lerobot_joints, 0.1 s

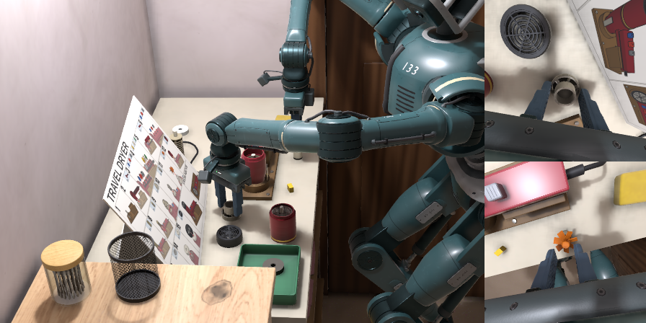R joints 129 23 -124 116 -62 62 90, 369 -78 87, 0 -1 -100, -25 -97 1, 27. L joints 102 25 -113 73 -74 76 85, 558 148 30, 0 -1 -100, 65 -76 1, 43. Torso joints 277. Base. Camera 562 1622 1077, -2 -85 -53, -100 7 -7
{"right_j1.pos": 129.3, "right_j2.pos": 22.6, "right_j3.pos": -124.5, "right_j4.pos": 116.4, "right_j5.pos": -61.8, "right_j6.pos": 62.2, "right_j7.pos": 89.7, "right_grip.pos": 25, "left_j1.pos": 101.9, "left_j2.pos": 24.6, "left_j3.pos": -113.0, "left_j4.pos": 73.2, "left_j5.pos": -73.8, "left_j6.pos": 75.7, "left_j7.pos": 85.2, "left_grip.pos": 39, "t1.pos": 276.5, "forward.pos": 0.0, "left.pos": 0.0, "turn_left.pos": 0.0}

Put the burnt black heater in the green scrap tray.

{"right_j1.pos": 129.3, "right_j2.pos": 22.6, "right_j3.pos": -124.4, "right_j4.pos": 116.3, "right_j5.pos": -61.8, "right_j6.pos": 62.2, "right_j7.pos": 89.7, "right_grip.pos": 25, "left_j1.pos": 102.1, "left_j2.pos": 24.7, "left_j3.pos": -112.9, "left_j4.pos": 73.3, "left_j5.pos": -73.7, "left_j6.pos": 75.9, "left_j7.pos": 85.2, "left_grip.pos": 41, "t1.pos": 276.6, "forward.pos": 0.0, "left.pos": -0.1, "turn_left.pos": 0.0}
